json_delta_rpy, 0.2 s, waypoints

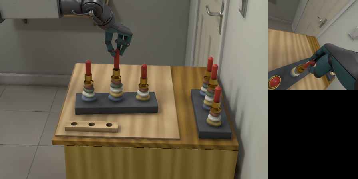R 763 -51 1033, -1 0 -100, 82 57 0, 12, tips 15 33 122, 24 60 122, 6 60 123, -8 29 64, -17 31 56. Base. Camera 639 -1483 1667, 12 87 -48, 99 -12 3

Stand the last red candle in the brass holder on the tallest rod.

{"arm": {"position": {"x": -0.3, "y": 0.2, "z": -1.1}, "rotation": {"roll": 0.2, "pitch": 0.1, "yaw": 0.2}, "grip": 0.00, "thumb": {"thumb_x": 1.0, "thumb_y": 12.5, "thumb_z": -4.5}, "index": {"index_x": -1.1, "index_y": -6.5, "index_z": -1.5}, "middle": {"middle_x": -0.3, "middle_y": -7.4, "middle_z": -3.1}, "ring": {"ring_x": -0.2, "ring_y": 0.3, "ring_z": -1.1}, "little": {"little_x": 0.7, "little_y": -0.2, "little_z": 1.2}}, "base": {"forward": -0.1, "left": 0.0, "turn_left": 0.0}}
